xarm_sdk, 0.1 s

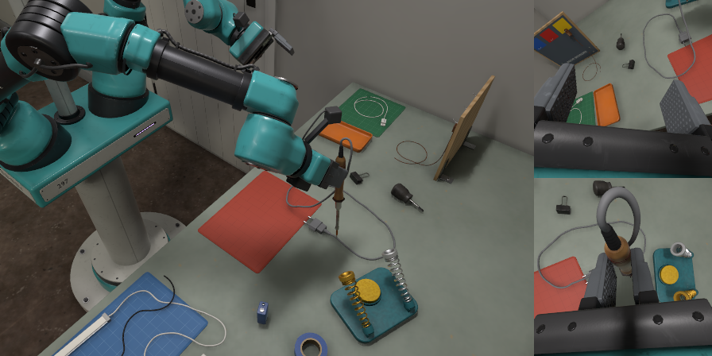R 807 100 225, 43 64 -64, 91 -31 29, 20. L 525 279 273, 94 -4 -34, -25 -77 -59, 94. Camera 1044 -425 809, -42 54 -73, 79 61 1
right.set_servo_cartesian([807.4, 100.1, 224.8, 155.6, -45.4, 89.0])
right.set_gripper_position(178)
left.set_servo_cartesian([525.2, 278.9, 272.6, -120.3, -47.0, -69.0])
left.set_gripper_position(850)

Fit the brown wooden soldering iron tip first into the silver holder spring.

right.set_servo_cartesian([817.0, 111.7, 228.6, 143.3, -39.2, 103.7])
right.set_gripper_position(0)
left.set_servo_cartesian([525.2, 278.9, 272.7, -120.3, -47.0, -69.1])
